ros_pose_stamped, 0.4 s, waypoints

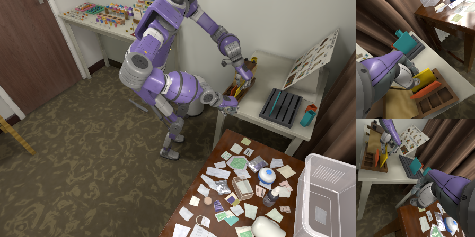R 409 -320 872, 15 9 -98, 85 49 17, 13, tips 15 33 124, 24 61 125, 7 61 125, -10 40 66. L 463 -55 836, -5 13 -99, -91 39 10, 1, tips 15 -38 123, 23 -54 125, 6 -54 125, -10 -43 56. Base. Camera 368 -1041 1590, -19 65 -74, 97 24 -3
right_pose: {position: {x: 0.4085, y: -0.3198, z: 0.8722}, orientation: {x: 0.499, y: 0.862, z: 0.075, w: 0.043}}
right_gripper: {position: 0.0134}
right_thumb: {thumb_x: 0.0151, thumb_y: 0.0326, thumb_z: 0.1244}
right_index: {index_x: 0.0235, index_y: 0.0608, index_z: 0.1254}
right_middle: {middle_x: 0.0067, middle_y: 0.0612, middle_z: 0.1252}
right_ring: {ring_x: -0.0101, ring_y: 0.0399, ring_z: 0.0658}
left_pose: {position: {x: 0.4628, y: -0.0552, z: 0.8359}, orientation: {x: -0.547, y: 0.834, z: 0.067, w: 0.014}}
left_gripper: {position: 0.0010}
left_thumb: {thumb_x: 0.0149, thumb_y: -0.0382, thumb_z: 0.1230}
left_index: {index_x: 0.0232, index_y: -0.0542, index_z: 0.1253}
left_middle: {middle_x: 0.0065, middle_y: -0.0542, middle_z: 0.1248}
left_ring: {ring_x: -0.0099, ring_y: -0.0428, ring_z: 0.0556}
base: {forward: 0.0000, left: 0.0000, turn_left: 0.000}

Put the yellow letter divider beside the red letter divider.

right_pose: {position: {x: 0.4088, y: -0.3203, z: 0.8720}, orientation: {x: 0.499, y: 0.862, z: 0.075, w: 0.043}}
right_gripper: {position: 0.0136}
right_thumb: {thumb_x: 0.0149, thumb_y: 0.0322, thumb_z: 0.1243}
right_index: {index_x: 0.0234, index_y: 0.0612, index_z: 0.1253}
right_ring: {ring_x: -0.0102, ring_y: 0.0407, ring_z: 0.0651}
left_pose: {position: {x: 0.4555, y: -0.0470, z: 0.8239}, orientation: {x: -0.545, y: 0.838, z: -0.004, w: 0.005}}
left_gripper: {position: 0.0000}
left_thumb: {thumb_x: 0.0163, thumb_y: -0.0514, thumb_z: 0.1181}
left_index: {index_x: 0.0221, index_y: -0.0464, index_z: 0.1219}
left_middle: {middle_x: 0.0057, middle_y: -0.0463, middle_z: 0.1209}
left_ring: {ring_x: -0.0099, ring_y: -0.0420, ring_z: 0.0562}
base: {forward: -0.0001, left: 0.0000, turn_left: 0.000}
